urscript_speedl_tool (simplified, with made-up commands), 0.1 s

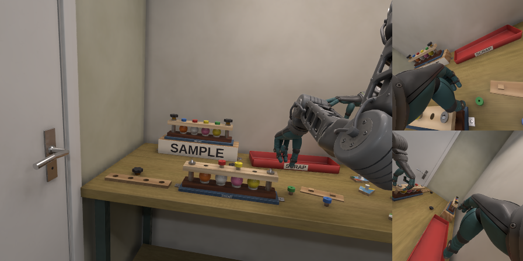R 598 166 1150, -49 87 5, -86 -50 12, 96, tips 15 -12 123, 21 106 124, 4 106 125, -13 107 122. L 326 281 866, 3 100 1, 23 0 -97, 35, tips 15 -22 124, 24 -71 125, 6 -72 125, -10 -40 66. Base. Camera 1263, 1 22 98, 100 -6 0

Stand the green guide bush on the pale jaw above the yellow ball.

right: speedl(in_tool([0.000, 0.000, 0.000, 0.00, 0.00, 0.00]), a=5)
right: rq_move(0)
right: set_thumb([0.000, 0.000, 0.000])
right: set_index([0.000, 0.000, 0.000])
right: set_middle([0.000, 0.000, 0.000])
right: set_ring([0.000, 0.000, 0.000])
left: speedl(in_tool([0.060, 0.009, 0.102, -0.02, -0.07, 0.14]), a=5)
left: rq_move(162)
left: set_thumb([0.000, 0.000, 0.000])
left: set_index([0.000, 0.000, 0.000])
left: set_middle([0.000, 0.000, 0.000])
left: set_ring([0.000, 0.000, 0.000])
set_base([0.000, 0.000, 0.00])
